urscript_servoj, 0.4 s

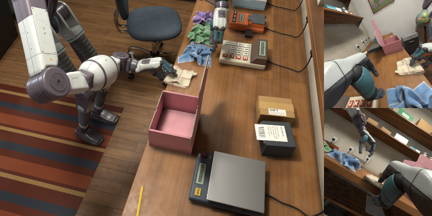R joints 67 42 -104 114 -52 -72 112, 581 -21 745, 68 20 -70, 69 14 71, 24, tips 21 28 153, 22 90 155, 8 54 93. L joints 99 54 -97 93 122 -32 -45, 731 160 866, -2 -25 -97, -48 85 -21, 27, tips 21 -25 153, 22 -91 155, 9 -54 93. Torso joints 477. Base. Camera 1004 -1024 1743, -28 60 -75, 91 42 0
servoj([1.1694, 0.7277, -1.8098, 1.9964, -0.9089, -1.2557, 1.9491]) # right
rq_move(203) # right
set_thumb([0.021, 0.028, 0.153]) # right
set_index([0.022, 0.090, 0.155]) # right
set_middle([0.008, 0.054, 0.093]) # right
servoj([1.7251, 0.9345, -1.6988, 1.6221, 2.1259, -0.5610, -0.7925]) # left
rq_move(196) # left
set_thumb([0.021, -0.025, 0.153]) # left
set_index([0.022, -0.091, 0.155]) # left
set_middle([0.009, -0.054, 0.093]) # left
set_torso([0.477])
set_base([0.000, 0.000, 0.0000])

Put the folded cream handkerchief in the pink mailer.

servoj([1.1674, 0.7347, -1.8080, 2.0134, -0.9068, -1.2604, 1.9387]) # right
rq_move(228) # right
set_thumb([0.022, 0.034, 0.153]) # right
set_index([0.023, 0.078, 0.155]) # right
set_thumb([0.022, -0.025, 0.153]) # left
